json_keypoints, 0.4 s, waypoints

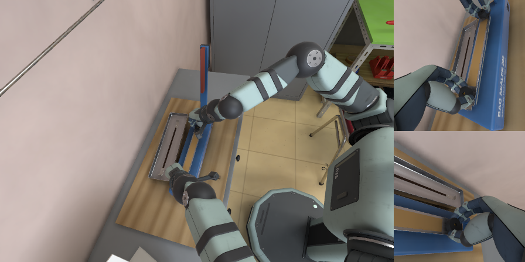R 604 -73 104, 0 1 -100, 92 -38 0, 16, tips 7 24 104, 21 52 105, 5 54 105, -8 35 48. L 566 144 105, 0 -1 -100, -87 50 0, 17, tips 18 -25 104, 20 -55 106, 4 -54 105, -8 -35 48. Base. Camera 374 297 734, 30 -46 -83, -90 -42 -9
{"right": {"points": [603.5, -73.4, 223.7, 587.1, -65.7, 103.7, 620.7, -79.6, 103.8], "thumb": [7.4, 24.0, 103.9], "index": [21.1, 52.5, 105.1], "middle": [5.1, 53.7, 104.8], "ring": [-8.3, 34.9, 48.4]}, "left": {"points": [565.7, 145.0, 225.2, 549.7, 153.4, 105.1, 581.4, 135.1, 105.2], "thumb": [17.9, -25.0, 104.0], "index": [20.2, -54.7, 105.7], "middle": [4.0, -53.8, 104.7], "ring": [-8.2, -35.0, 48.2]}, "base": [0.0, 0.0, 0.000]}

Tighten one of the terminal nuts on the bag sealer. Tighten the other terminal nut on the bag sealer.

{"right": {"points": [604.2, -73.4, 223.1, 594.2, -68.4, 103.1, 614.2, -76.8, 103.1], "thumb": [17.8, 46.0, 96.0], "index": [18.2, 42.5, 101.1], "middle": [4.9, 43.6, 100.8], "ring": [-8.3, 36.0, 47.4]}, "left": {"points": [565.4, 144.1, 225.3, 555.6, 149.0, 105.3, 574.6, 137.7, 105.4], "thumb": [13.6, -45.0, 97.0], "index": [18.2, -42.7, 101.7], "middle": [4.9, -45.9, 101.8], "ring": [-8.2, -36.0, 47.2]}, "base": [-0.1, 0.0, 0.000]}
